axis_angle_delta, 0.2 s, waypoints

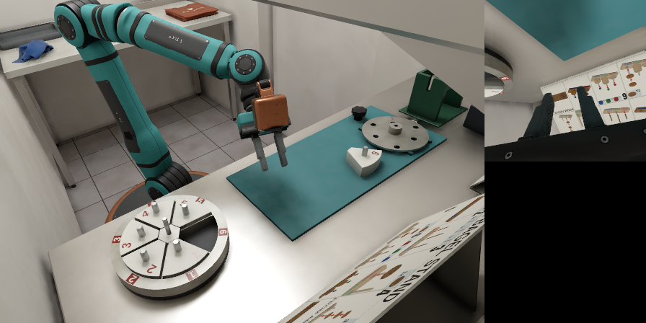R 565 70 132, 69 -32 -66, 42 91 0, 34. Camera 982 -316 583, -64 46 -61, 63 77 -7

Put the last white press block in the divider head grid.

position: 1.5 13.6 -1.6; rotation: 0.23 0.22 -0.95 1.2
